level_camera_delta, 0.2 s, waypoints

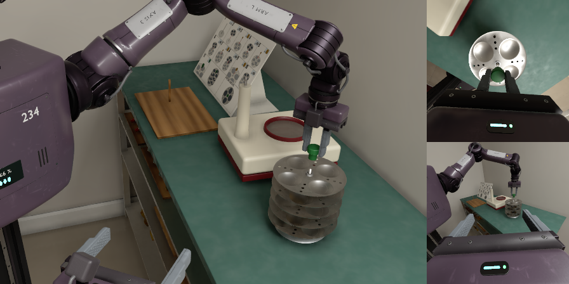R -77 470 486, 34 9 94, 94 -2 -34, 110. L 259 599 965, 0 100 0, 82 0 -58, 30. Base. Camera 837, 2 52 85, 100 -4 0

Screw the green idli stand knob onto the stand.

R500500500500500500500 L499528501500500500470 B500500500
